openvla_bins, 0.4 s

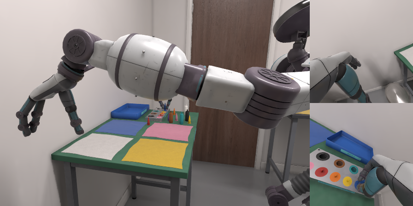R 77 26 1568, -1 98 20, -91 -9 40, 7, tips 21 42 153, 29 70 154, 6 68 155. L -288 74 588, 0 98 21, 100 1 -5, 119, tips 21 13 152, 30 -130 154, 6 -130 154. Base. Camera 413, 0 -98 -21

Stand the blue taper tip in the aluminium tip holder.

128 135 130 128 128 128 0 128 128 128 128 128 128 128 128 128 128 128 128 128 128 128 255 128 128 128 128 128 128 128 128 128 128 128 128
